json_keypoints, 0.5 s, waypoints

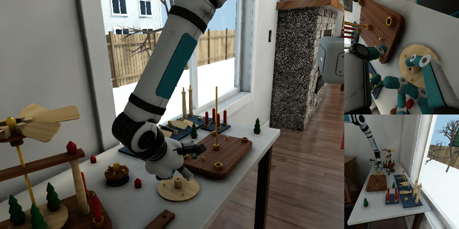R 484 239 64, 0 -68 -73, 59 59 -55, 55, tips 0 -59 147, 25 -8 146, -13 -18 110, -15 22 147, -54 -18 147. Base. Camera 205 764 423, 46 -83 -31, -88 -46 -5
{"arm": {"points": [484.0, 321.3, 151.9, 461.9, 217.1, 84.9, 506.2, 261.7, 43.3], "thumb": [0.0, -59.0, 146.6], "index": [25.2, -8.1, 146.5], "middle": [-12.8, -17.5, 109.8], "ring": [-15.4, 21.5, 146.6], "little": [-54.3, -17.6, 146.8]}, "base": [0.0, 0.0, 0.000]}

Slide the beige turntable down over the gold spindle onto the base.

{"arm": {"points": [485.2, 321.6, 123.4, 463.0, 217.3, 56.6, 507.5, 262.2, 14.8], "thumb": [0.0, -58.9, 146.5], "index": [25.6, -8.4, 146.6], "middle": [-12.9, -17.9, 97.8], "ring": [-15.2, 21.9, 146.0], "little": [-55.8, -18.1, 146.5]}, "base": [0.0, -0.1, 0.000]}
